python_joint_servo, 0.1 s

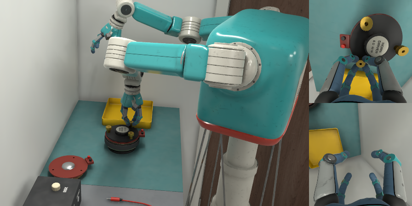R joints 68 20 -34 66 44 -89 65, 646 -120 299, 40 11 -91, 83 -45 32, 70, tips 0 -42 124, 41 0 123, 0 42 123, -42 0 123. L joints 85 12 -102 71 -87 60 157, 437 -6 90, 0 -1 -100, 15 99 -1, 16, tips 0 15 123, 15 0 123, 0 -15 123, -15 0 123. Torso joints 610. Base. Camera -169 1128 801, 37 -82 -44, -90 -44 7
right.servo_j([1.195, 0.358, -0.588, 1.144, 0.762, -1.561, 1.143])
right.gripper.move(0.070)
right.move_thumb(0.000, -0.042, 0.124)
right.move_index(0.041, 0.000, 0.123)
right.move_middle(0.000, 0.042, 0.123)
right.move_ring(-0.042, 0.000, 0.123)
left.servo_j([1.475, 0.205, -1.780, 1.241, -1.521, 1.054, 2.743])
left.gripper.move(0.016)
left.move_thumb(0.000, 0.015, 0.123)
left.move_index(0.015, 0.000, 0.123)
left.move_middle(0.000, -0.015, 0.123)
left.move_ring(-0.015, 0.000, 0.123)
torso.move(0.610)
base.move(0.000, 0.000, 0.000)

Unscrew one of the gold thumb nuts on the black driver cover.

right.move_index(0.042, 0.000, 0.123)
right.move_ring(-0.042, 0.000, 0.122)
left.servo_j([1.474, 0.203, -1.780, 1.239, -1.520, 1.054, 2.786])
left.gripper.move(0.003)
left.move_thumb(0.000, 0.016, 0.123)
left.move_index(0.016, 0.000, 0.123)
left.move_middle(0.000, -0.016, 0.123)
left.move_ring(-0.016, 0.000, 0.123)
